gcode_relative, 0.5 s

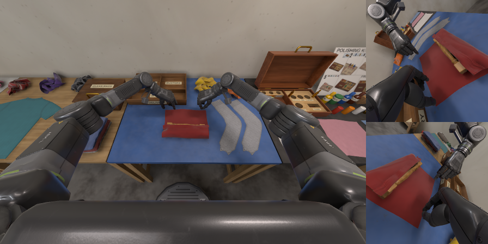R 571 -121 62, 11 0 -99, 1 100 0, 0, tips 15 40 123, 17 51 126, 6 44 68, -10 41 60, -21 40 55. L 573 87 63, 11 0 -99, 1 100 0, 37, tips 14 -16 127, 18 -82 129, 5 -53 106, -11 -40 90, -20 -35 73. Base. Head 0 54. Camera 69 0 623, 57 0 -82, 0 -100 0

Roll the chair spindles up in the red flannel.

T1 G91 G1 X0.0 Y0.0 Z0.0 A0.0 B0.0 C0.0 S0.6
T2 G91 G1 X0.0 Y0.0 Z0.0 A0.0 B0.0 C0.0 S96.0
T2 M100 (thumb) 1.1 5.0 -1.1
T2 M100 (index) 1.5 -5.9 -1.7
T2 M100 (middle) -0.1 -23.6 1.8
T2 M100 (ring) 0.7 -43.4 5.4
T2 M100 (little) -6.9 -58.7 7.6
